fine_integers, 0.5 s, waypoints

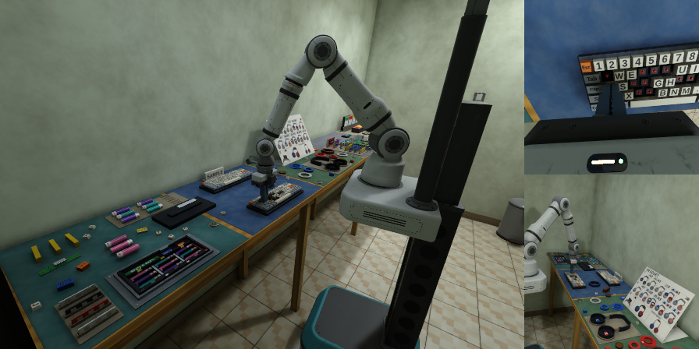R 468 187 46, -1 0 -100, -18 -98 0, 2. Base. Camera 35 1050 523, 43 -83 -36, -88 -47 3
46837,18714,4569,31257,-2815,-154,153,0,0,0

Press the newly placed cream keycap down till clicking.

46838,18728,3133,31259,-2816,-147,577,-1,0,0
